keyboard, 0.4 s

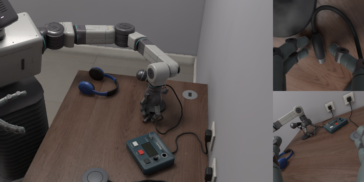R -397 850 957, 98 7 16, 12 40 -91, 126, tips 0 -75 146, 12 74 147, -12 74 147. L 87 1067 1188, -10 99 -7, 56 0 -83, 35, tips 0 27 145, 12 -25 147, -12 -25 146. Camera 1088, 2 61 79, 100 -3 0

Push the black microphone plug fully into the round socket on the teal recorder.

L> a1 f1
